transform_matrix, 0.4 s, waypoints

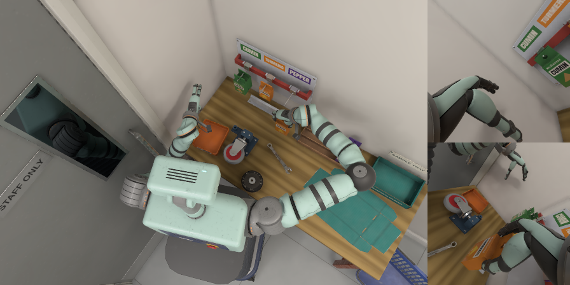R 459 -212 1072, 5 -3 -100, 36 93 -1, 51, tips 13 6 104, 17 70 106, 3 70 105. L 491 148 1123, 64 9 -76, -76 -11 -65, 81, tips 13 10 103, 18 -89 104, 3 -90 105. Base. Camera -110 -254 2406, 30 21 -93, 23 -96 -15
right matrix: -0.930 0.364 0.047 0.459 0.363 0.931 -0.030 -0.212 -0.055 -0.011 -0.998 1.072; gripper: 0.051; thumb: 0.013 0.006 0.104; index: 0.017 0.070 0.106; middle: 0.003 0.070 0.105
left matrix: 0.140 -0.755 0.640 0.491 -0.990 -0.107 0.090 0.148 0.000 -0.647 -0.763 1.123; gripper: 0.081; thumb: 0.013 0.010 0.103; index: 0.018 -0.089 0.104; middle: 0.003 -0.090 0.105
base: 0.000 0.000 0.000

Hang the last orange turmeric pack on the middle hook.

right matrix: -0.928 0.369 0.052 0.518 0.368 0.930 -0.025 -0.108 -0.058 -0.004 -0.998 1.098; gripper: 0.037; thumb: 0.013 0.018 0.104; index: 0.017 0.061 0.105; middle: 0.003 0.066 0.105
left matrix: 0.139 -0.755 0.641 0.490 -0.990 -0.106 0.089 0.149 0.001 -0.647 -0.762 1.123; middle: 0.003 -0.089 0.105
